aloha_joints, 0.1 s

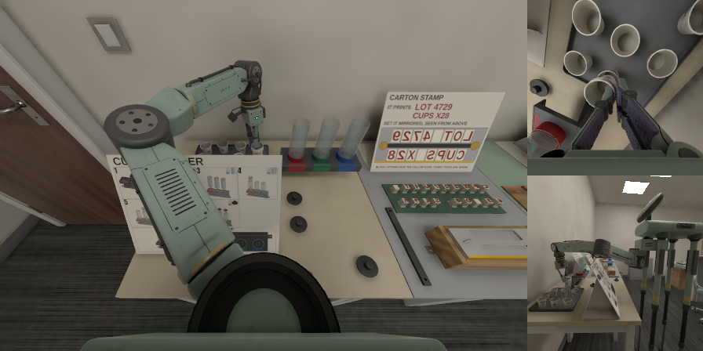R joints -45 107 95 80 -115 -92 31, 780 34 101, -14 -6 -99, 89 43 -15, 3. Torso joints 609. Base. Head 0 50. Camera 233 0 554, 64 0 -77, 0 -100 0
[-0.788, 1.859, 1.663, 1.392, -2.000, -1.612, 0.537, 0.03, 0.609, 0.000, 0.000, 0.000, 0.000, 0.874]

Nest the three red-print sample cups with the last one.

[-0.790, 1.831, 1.675, 1.405, -1.974, -1.590, 0.532, 0.00, 0.609, 0.000, 0.000, 0.000, 0.001, 0.873]
